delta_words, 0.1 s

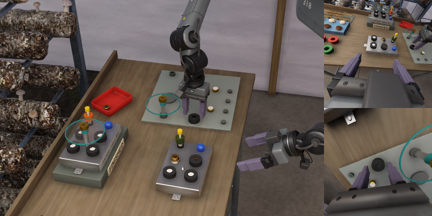R 65 1065 1347, 0 100 0, -91 0 41, 52. L 195 949 1005, -81 50 30, 35 0 94, 94. Base. Camera 1111, -3 61 79, 100 5 0

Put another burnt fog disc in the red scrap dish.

R left 5 up 39 near 11 ccw 2 close 14 L right 0 B500500500
